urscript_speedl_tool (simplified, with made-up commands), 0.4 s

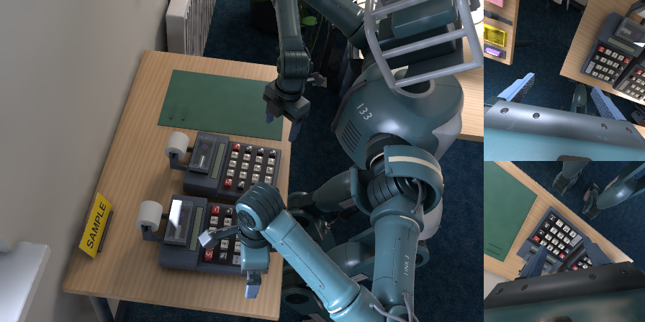R 165 964 856, 0 100 0, 68 0 -73, 70. L 76 897 442, 0 100 0, -4 0 100, 110. Base. Camera 1963, 5 79 61, 100 -7 0

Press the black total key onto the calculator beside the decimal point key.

halt
